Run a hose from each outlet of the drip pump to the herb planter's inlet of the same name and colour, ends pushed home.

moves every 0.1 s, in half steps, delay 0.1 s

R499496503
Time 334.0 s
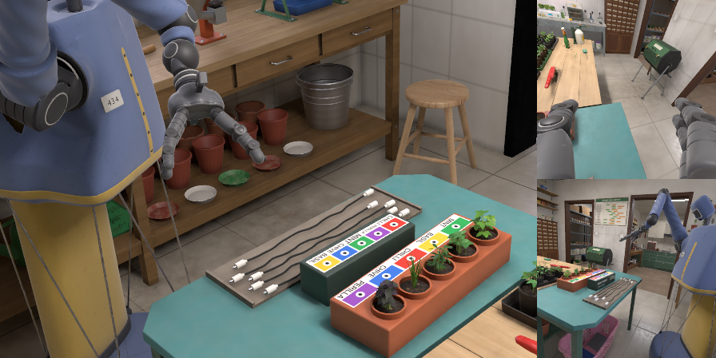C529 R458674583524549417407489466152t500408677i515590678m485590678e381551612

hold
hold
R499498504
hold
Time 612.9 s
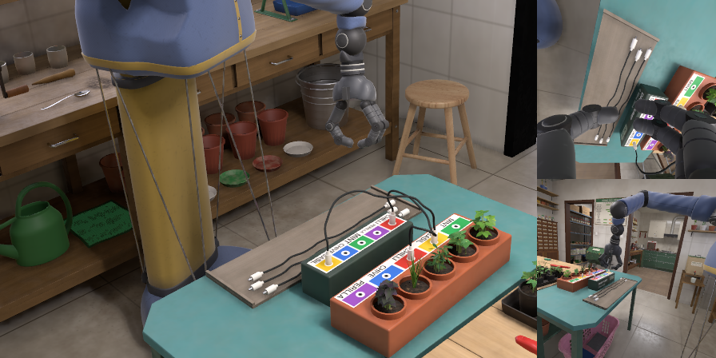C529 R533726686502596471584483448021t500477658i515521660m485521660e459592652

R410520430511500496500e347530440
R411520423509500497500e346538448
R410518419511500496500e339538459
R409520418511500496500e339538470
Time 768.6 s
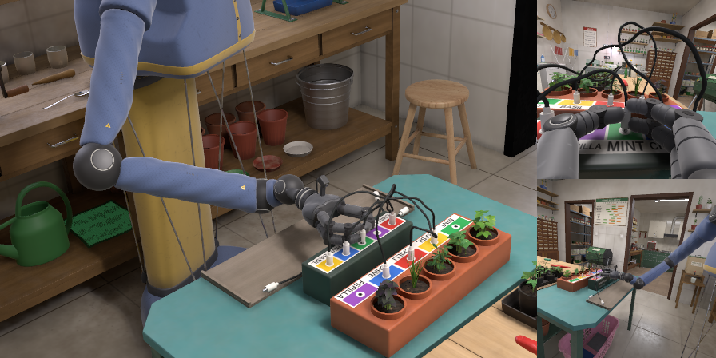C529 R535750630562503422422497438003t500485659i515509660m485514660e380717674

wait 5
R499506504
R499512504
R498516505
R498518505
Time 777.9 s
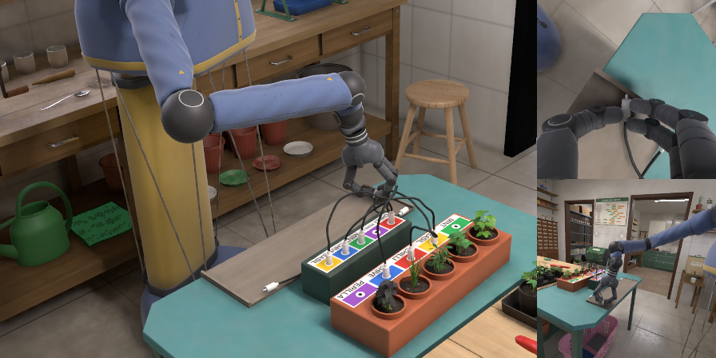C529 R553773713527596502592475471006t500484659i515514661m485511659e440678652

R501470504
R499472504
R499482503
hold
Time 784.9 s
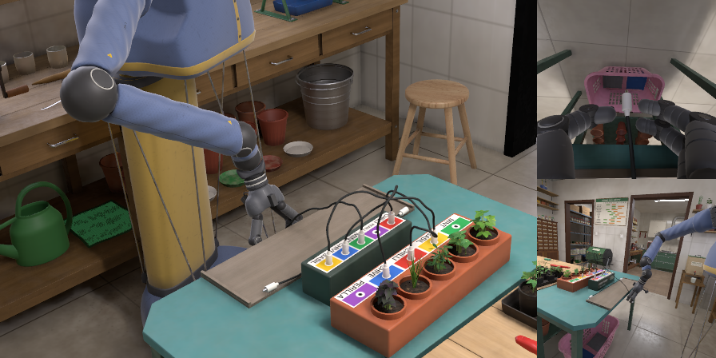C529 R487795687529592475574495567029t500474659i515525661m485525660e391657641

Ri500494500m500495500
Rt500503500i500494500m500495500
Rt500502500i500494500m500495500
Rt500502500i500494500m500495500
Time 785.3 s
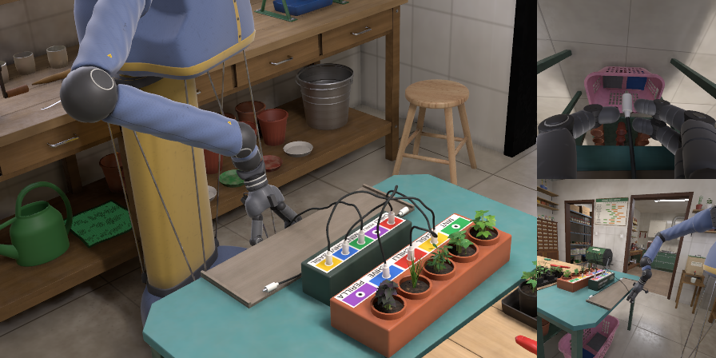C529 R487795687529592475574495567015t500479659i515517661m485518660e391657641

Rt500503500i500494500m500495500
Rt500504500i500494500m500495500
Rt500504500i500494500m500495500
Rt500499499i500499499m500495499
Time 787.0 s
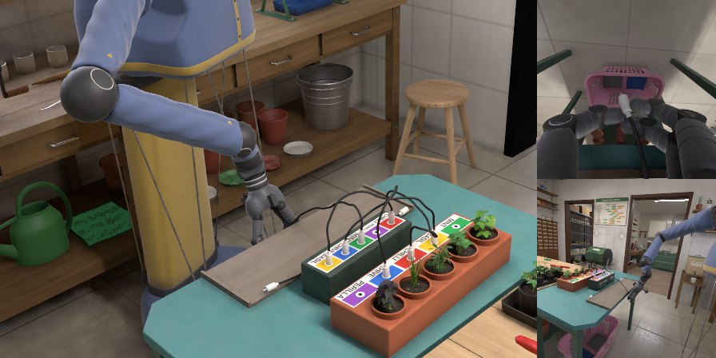C529 R487795687529592475574495567000t500487657i515513661m485500654e391657641

R499496503t500520486i500476487
Rm500493497
R501496502t500520486m500493496
hold
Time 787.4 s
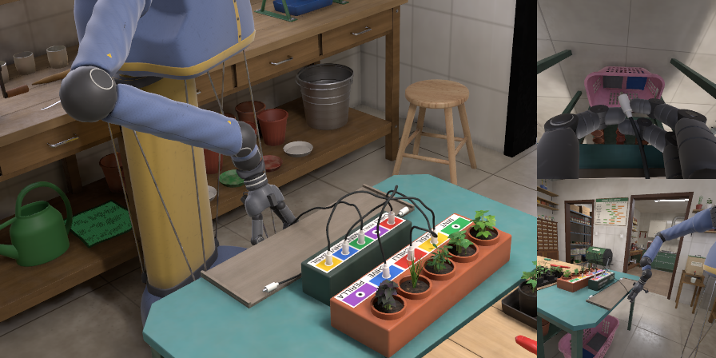C529 R487794687529592475574495567000t500487657i515514661m485499655e391657641

hold
hold
hold
hold
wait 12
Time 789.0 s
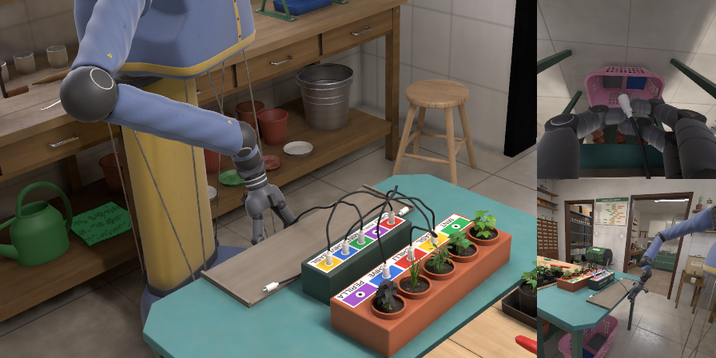C529 R487794687529592475574495567000t500487657i515514662m485499655e391657641

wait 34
Rt500520486i500475486m500492495
Rt500517489i500477488m500495497
Rt500514492i500480491m500497499
Rt500511494i500483492m500500501
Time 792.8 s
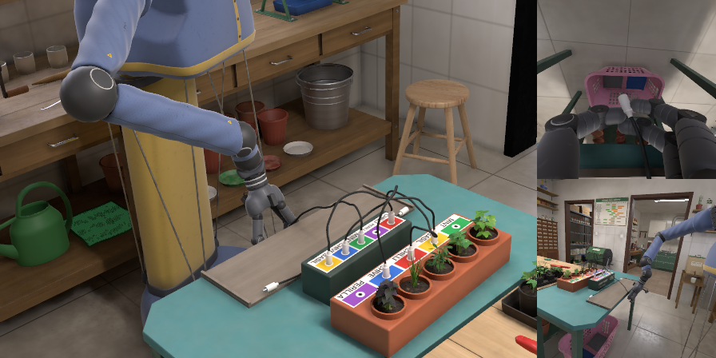C529 R487794687529592475574495567000t500488658i515514662m485499655e391657641

Rt500510495i500484493m500501501
R496494506502500499500t500509495
R487478517503500501500t500508496i500485494m500502501e491486499
R478462529503500503500t500507496i500486494m500502501e495480498
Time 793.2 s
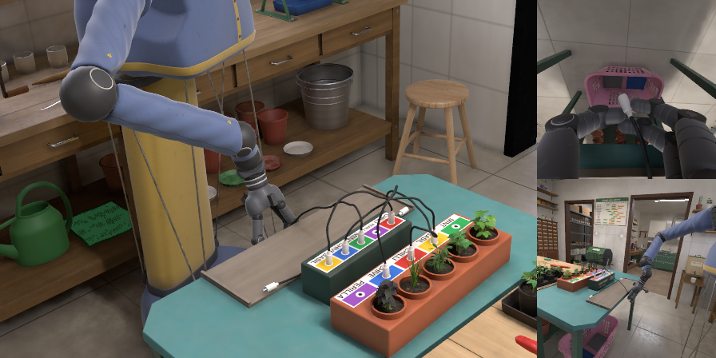C529 R486794688529593476574495567000t500487658i515514663m485500656e390656641

R481448536503500503500
R485440537501500504500
R497426535501500504500t500508495
R509418533i500485493m500501500
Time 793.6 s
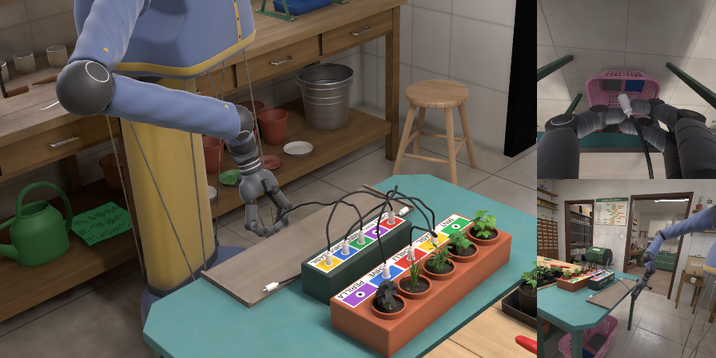C529 R483780696527594478574495567000t500487659i515514663m485501657e391652640

R524412526498504501500t500509495m500499500e554468491
R540412516497508499500t500510494i500484492e574460493
R561416500497512499500
R576422486495514498500t500509495
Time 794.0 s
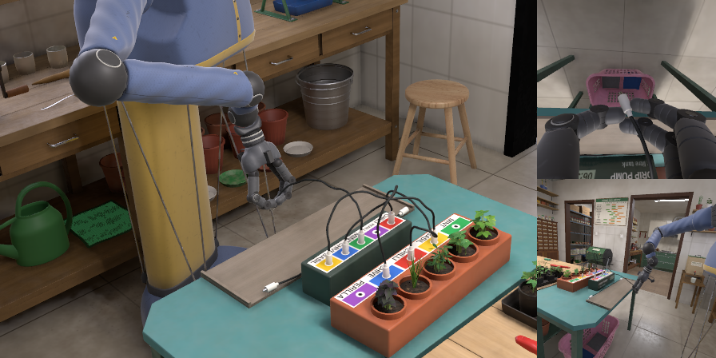C529 R489764699527593476576494564000t500487659i515514663m485500657e405644638

R583424477494516496500
R586426474494516494500
R586426474494516494500e577458507
R584428474492516494500e576456505
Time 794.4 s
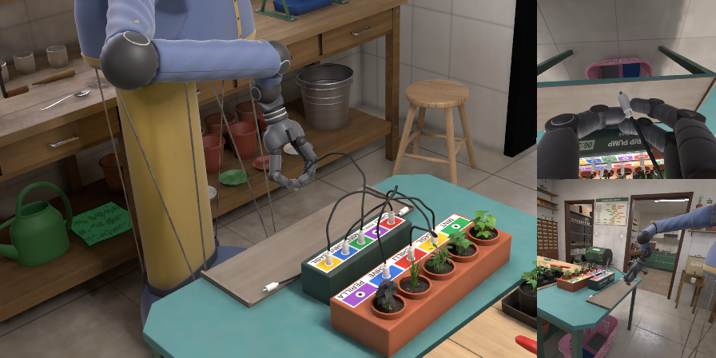C529 R507749693528591470583493555000t500487659i515514663m485500657e422636638

R587426476492516494500e573458508
R587426476494516494500e565454511
R584430474494516494500e562454512
R584428473493516492500e560446515
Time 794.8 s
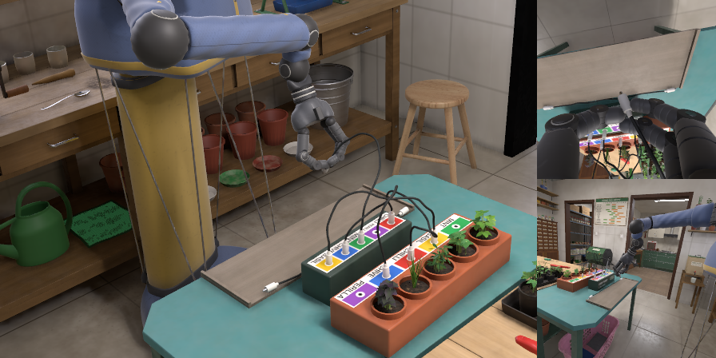C529 R528731686528588462589491544000t500487659i515514663m485500657e438625641

R584428474493516492500e567432521
R586432474493518492500e569424527
R589438469493520492500e569408533
R587446465493520492500e573392544
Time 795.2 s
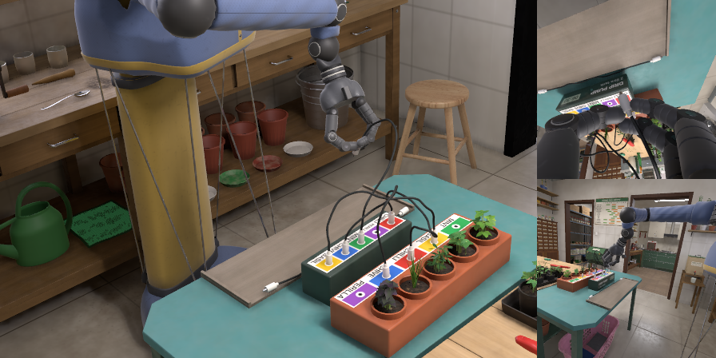C529 R547718679527585454594487532000t500487659i515514663m485500657e454608647

R590452460492522490500e579388555
R590462453492526488500e581408561
R589474445489528487500e576454552
R587486441489530487500e578476553
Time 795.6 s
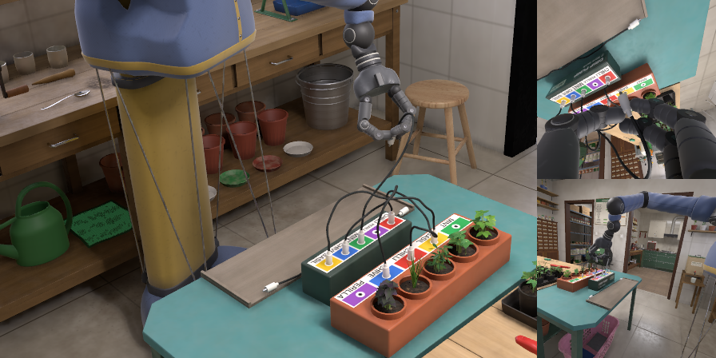C529 R564710669525580446597482517000t500487659i515514663m485500657e471588659

R584498438488530485500e583492555
R582506439488532485500e581516550
R575526442488530485500e579548542
R564544448489528487500e572568536
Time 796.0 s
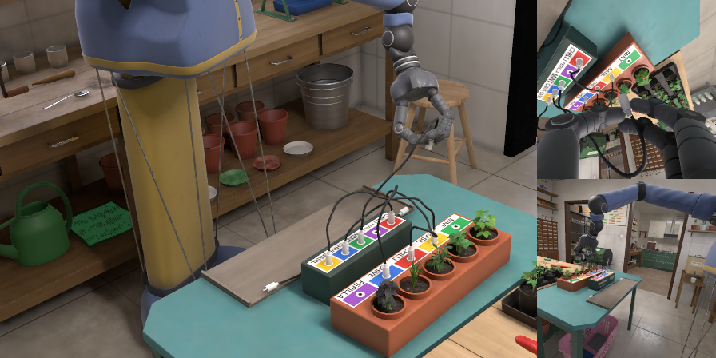C529 R584711653517573433596472494000t500487659i515514663m485500657e489589671

R543566459490524489500e564580530
R524582470492518490500e546590517
R509592482494512494500e533596510
R498592488496508495500
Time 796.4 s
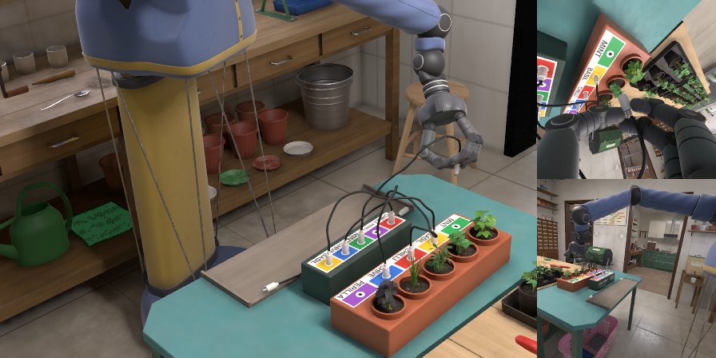C529 R592725646512568428592465482000t500487659i515514663m485500657e500606676

R494588494496506495500
R494580496497504497500
R496564501e517552511
R497544503
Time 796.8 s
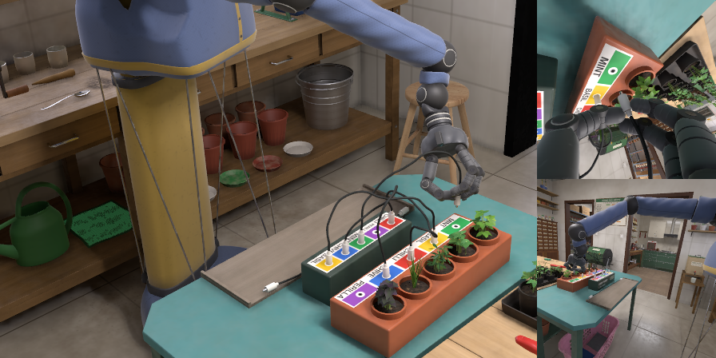C529 R591743643510567426590463478000t500487659i515514663m485500657e504619678

R498522505500500500500
hold
hold
hold
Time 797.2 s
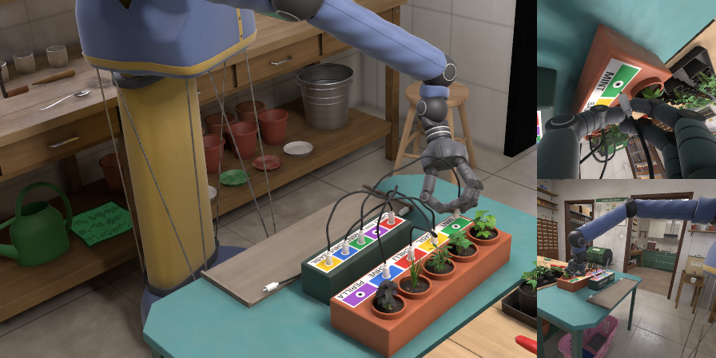C529 R591748644510567426590463478000t500487659i515514663m485500657e504621678

R498504501499500498500
R500510500499500496500
R500514500
R498510501499500498500
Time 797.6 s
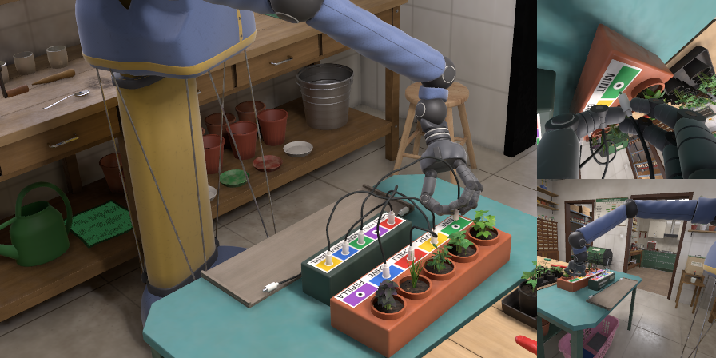C529 R591750643511566426590461478000t500487659i515514663m485500657e504623678

R499504503
R499498503
hold
hold
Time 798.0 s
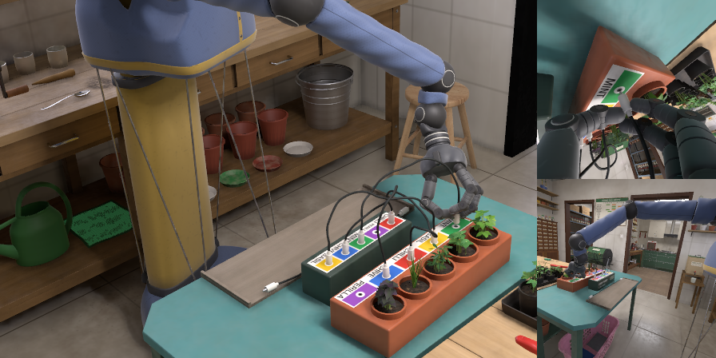C529 R591751643511566426589461478000t500487659i515514663m485500657e504624678

Rt500511494i500483492m500499499
R499500503502500499500t500511493i500483491
R499506503
R499508503e496524495
R499504504e496524495
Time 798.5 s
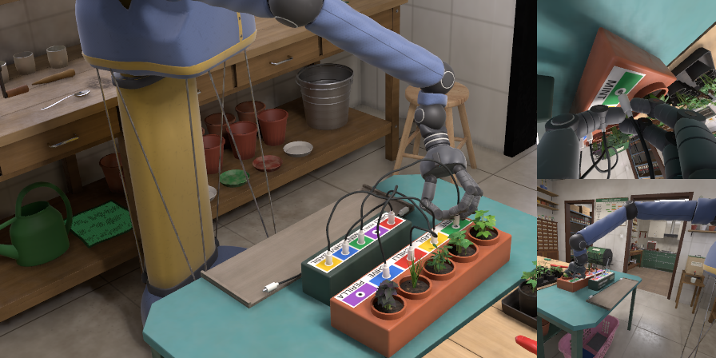C529 R591752643511567426589461478000t500487658i515514663m485500656e503625677

R499502503
hold
hold
Rt500513492i500481490m500497498
